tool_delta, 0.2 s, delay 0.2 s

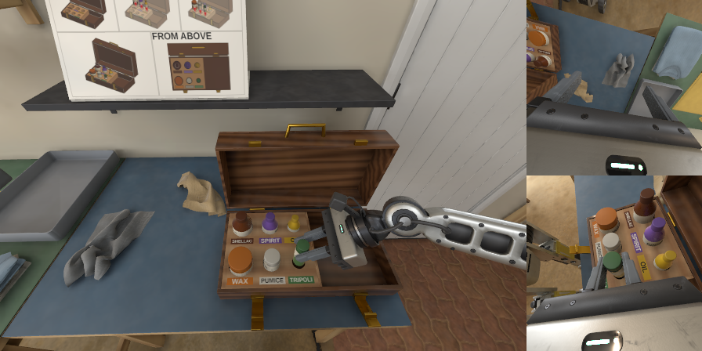R 85 435 204, -76 65 2, 2 0 100, 28. L -385 177 170, 0 100 0, -100 0 -2, 110. Base. Head 0 45. Camera 559, 0 71 71, 100 0 0

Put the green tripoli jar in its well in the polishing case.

R495500503500500500495 B500500500 E500499
